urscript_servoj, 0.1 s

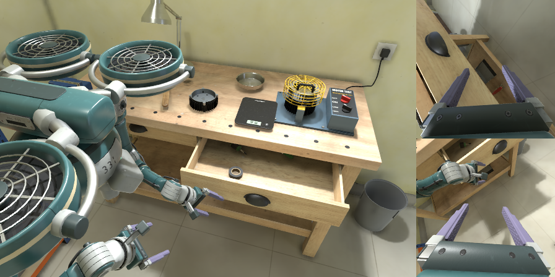R joints 15 50 -23 134 -105 73 4, 273 -73 188, 17 67 -72, 78 -54 -32, 80. L joints -2 -1 -20 95 -38 -73 157, 364 201 7, 52 42 -75, -54 -52 -66, 78. Torso joints 528. Camera 526 -406 905, -22 72 -66, 96 29 0
servoj([0.2667, 0.8657, -0.4084, 2.3420, -1.8242, 1.2721, 0.0744]) # right
rq_move(0) # right
servoj([-0.0310, -0.0205, -0.3577, 1.6659, -0.6688, -1.2785, 2.7446]) # left
rq_move(7) # left
set_torso([0.528])

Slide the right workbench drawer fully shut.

servoj([-0.0428, 0.0415, -0.3064, 1.6443, -0.6276, -1.2231, 2.7241]) # left
